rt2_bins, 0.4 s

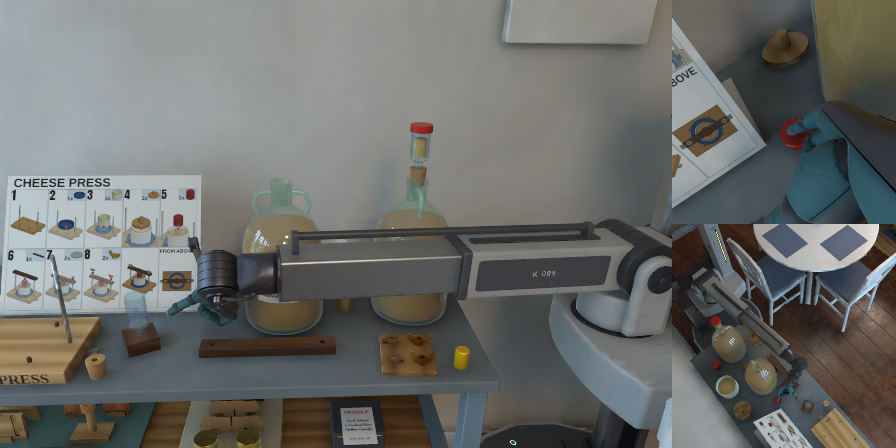R 896 -66 41, 71 -32 -63, -64 -68 -37, 66, tips 15 -10 122, 19 105 118, 6 36 87, -9 32 78, -19 32 71. Base. Camera 672 882 618, -6 -92 -38, -100 6 1

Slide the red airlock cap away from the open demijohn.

0 134 149 130 137 126 174 79 128 128 128 126 127 128 128 128 128 128 128 128 128 128 128 128 128 128
